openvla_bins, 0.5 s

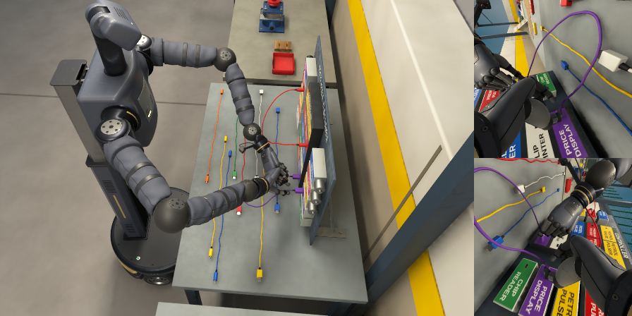R 187 110 1330, 82 39 42, 3 -77 64, 11, tips 19 29 123, 15 65 126, 7 45 64, -10 42 57, -22 41 51. L 196 69 1449, 81 43 40, 13 -80 59, 13, tips 18 -28 124, 16 -67 125, 6 -45 65, -10 -42 58, -22 -42 52. Base. Camera 1260, 0 -62 -78

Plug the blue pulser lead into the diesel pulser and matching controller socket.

122 126 127 128 128 128 34 127 127 129 128 129 128 128 127 134 128 127 132 128 127 133 123 128 126 128 128 128 36 127 128 128 127 129 128 128 130 132 128 129 132 129 130 132 128 128 128
